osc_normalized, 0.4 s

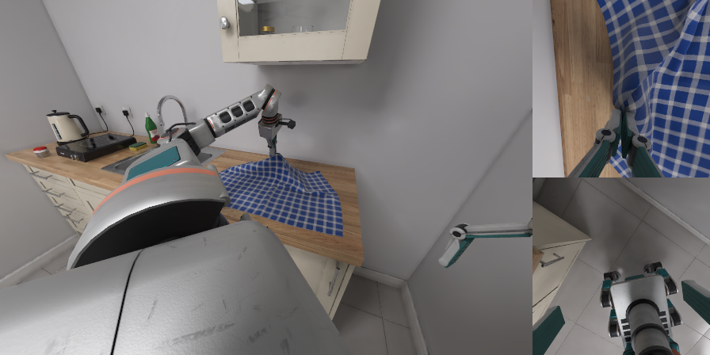R 417 44 1132, 0 0 -100, 0 -100 0, 144. L 440 785 1067, 25 33 -91, -75 -52 -40, 2. Camera 88 82 1391, 35 78 -51, 91 -41 0

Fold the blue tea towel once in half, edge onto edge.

[0.000, -0.001, 0.000, 0.000, 0.000, 0.000, -1.00, -0.275, -0.292, -0.026, -0.193, -0.028, 0.376, 0.99]
